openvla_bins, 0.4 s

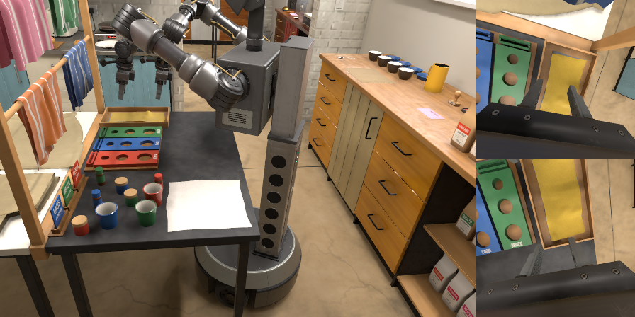R -354 -289 1523, -27 79 55, -14 -60 79, 49. L -509 -284 1497, -27 79 54, -14 -59 79, 49. Base. Camera 722, 5 -85 -52

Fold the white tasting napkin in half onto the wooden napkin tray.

127 128 127 128 128 128 113 128 129 127 128 128 128 113 114 127 153
